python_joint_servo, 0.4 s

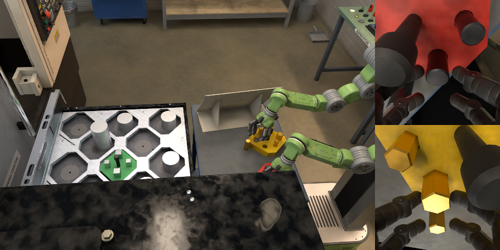R joints -5 -2 49 61 156 105 34, 607 -112 77, 33 19 -92, -48 88 0, 29, tips 18 -23 146, 18 22 145, -18 21 145, -18 -22 145. L joints -7 5 36 71 30 -121 -12, 594 181 78, 26 17 -95, -54 84 0, 31, tips 18 24 146, 18 -23 146, -18 -23 146, -18 24 146. Torso joints 772. Base. Camera 1060 920 1302, -6 -68 -73, -100 6 2
right.servo_j([-0.088, -0.042, 0.861, 1.062, 2.717, 1.839, 0.601])
right.gripper.move(0.029)
right.move_thumb(0.018, -0.023, 0.146)
right.move_index(0.018, 0.022, 0.145)
right.move_middle(-0.018, 0.021, 0.145)
right.move_ring(-0.018, -0.022, 0.145)
left.servo_j([-0.130, 0.092, 0.627, 1.234, 0.519, -2.111, -0.205])
left.gripper.move(0.031)
left.move_thumb(0.018, 0.024, 0.146)
left.move_index(0.018, -0.023, 0.146)
left.move_middle(-0.018, -0.023, 0.146)
left.move_ring(-0.018, 0.024, 0.146)
torso.move(0.772)
base.move(0.000, 0.000, 0.000)

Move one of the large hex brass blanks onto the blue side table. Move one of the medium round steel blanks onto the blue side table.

right.servo_j([-0.088, -0.040, 0.861, 1.061, 2.717, 1.839, 0.600])
right.gripper.move(0.038)
right.move_thumb(0.018, -0.026, 0.147)
right.move_index(0.018, 0.027, 0.147)
right.move_middle(-0.018, 0.026, 0.147)
right.move_ring(-0.018, -0.027, 0.147)
left.servo_j([-0.129, 0.094, 0.626, 1.234, 0.519, -2.110, -0.207])
left.gripper.move(0.033)
left.move_thumb(0.018, 0.025, 0.147)
left.move_index(0.018, -0.025, 0.147)
left.move_middle(-0.018, -0.025, 0.146)
